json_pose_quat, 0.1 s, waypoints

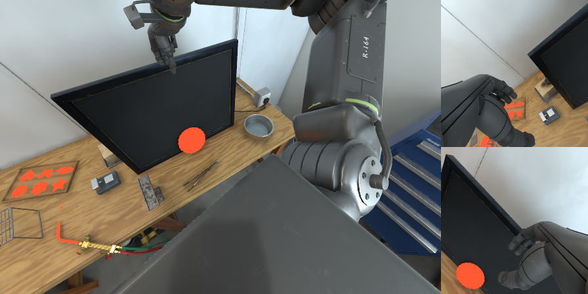R 500 -194 1343, 0 0 -100, 100 0 0, 36, tips 13 15 105, 20 64 105, 5 64 106, -9 34 56, -18 33 50. L 500 186 1344, 0 1 -100, -100 0 0, 60, tips 13 -3 104, 18 -76 106, 3 -75 105, -10 -76 102, -24 -77 91. Base. Head -40 57. Camera 108 -47 1555, 41 -35 -84, -64 -77 0
{"right": {"position": [0.500, -0.194, 1.343], "rotation": [0.001, 0.706, 0.708, 0.002], "gripper": 0.036, "thumb": [0.013, 0.015, 0.105], "index": [0.020, 0.064, 0.105], "middle": [0.005, 0.064, 0.106], "ring": [-0.009, 0.034, 0.056], "little": [-0.018, 0.033, 0.050]}, "left": {"position": [0.500, 0.186, 1.344], "rotation": [0.003, -0.707, 0.708, 0.004], "gripper": 0.060, "thumb": [0.013, -0.003, 0.104], "index": [0.018, -0.076, 0.106], "middle": [0.003, -0.075, 0.105], "ring": [-0.010, -0.076, 0.102], "little": [-0.024, -0.077, 0.091]}, "base": [0.000, 0.000, 0.000], "head": [-0.699, 1.001]}

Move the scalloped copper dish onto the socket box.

{"right": {"position": [0.501, -0.194, 1.343], "rotation": [0.000, 0.707, 0.707, 0.002], "index": [0.020, 0.063, 0.105], "ring": [-0.009, 0.033, 0.056]}, "left": {"rotation": [0.001, -0.707, 0.708, 0.002], "gripper": 0.059, "little": [-0.024, -0.078, 0.091]}, "base": [0.008, -0.094, -0.088], "head": [-0.714, 0.990]}
